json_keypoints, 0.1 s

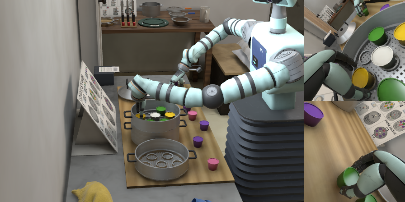R 384 -358 43, 0 0 -100, 87 50 0, 37, tips 13 13 105, 18 64 106, 3 61 106. L 597 47 132, 1 0 -100, -1 100 0, 55, tips 12 -5 105, 18 -73 106, 4 -73 106. Base. Camera 704 1670 999, -8 -89 -44, -100 9 1
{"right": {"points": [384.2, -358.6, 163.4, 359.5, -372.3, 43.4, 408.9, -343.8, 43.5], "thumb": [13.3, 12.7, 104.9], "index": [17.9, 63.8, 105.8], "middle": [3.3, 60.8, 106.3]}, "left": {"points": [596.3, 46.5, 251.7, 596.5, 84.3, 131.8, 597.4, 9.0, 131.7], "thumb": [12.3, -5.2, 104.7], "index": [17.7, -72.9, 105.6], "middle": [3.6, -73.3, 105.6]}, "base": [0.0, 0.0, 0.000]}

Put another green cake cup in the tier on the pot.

{"right": {"points": [383.6, -358.7, 164.0, 359.6, -372.0, 43.9, 407.6, -344.3, 44.0], "thumb": [12.2, 11.7, 104.4], "index": [17.9, 57.5, 105.8], "middle": [3.4, 60.7, 104.9]}, "left": {"points": [590.2, 68.3, 282.6, 590.2, 102.3, 161.4, 592.7, 25.8, 164.1], "thumb": [12.4, -4.4, 104.7], "index": [18.0, -72.7, 105.5], "middle": [3.6, -74.2, 105.5]}}
